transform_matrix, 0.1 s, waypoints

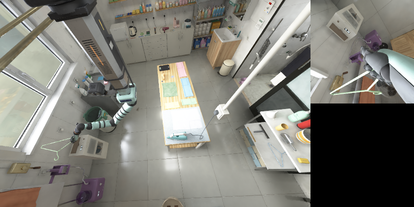R 709 317 1355, 95 30 6, 0 21 -98, 0, tips 55 100 78, 22 54 76, 5 52 80, -12 52 76, -29 49 70. Base. Camera -356 651 2382, 9 -53 -84, -99 5 -14
matrix: 0.306 -0.004 0.952 0.709 -0.930 0.211 0.300 0.317 -0.202 -0.978 0.060 1.355; gripper: 0.000; thumb: 0.055 0.100 0.078; index: 0.022 0.054 0.076; middle: 0.005 0.052 0.080; ring: -0.012 0.052 0.076; little: -0.029 0.049 0.070
base: 0.000 0.000 0.000

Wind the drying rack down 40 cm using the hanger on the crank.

matrix: 0.304 -0.004 0.953 0.708 -0.931 0.210 0.298 0.317 -0.201 -0.978 0.060 1.355; thumb: 0.054 0.100 0.078; index: 0.022 0.053 0.077; middle: 0.005 0.052 0.081; ring: -0.012 0.052 0.075
base: 0.030 0.036 -0.002
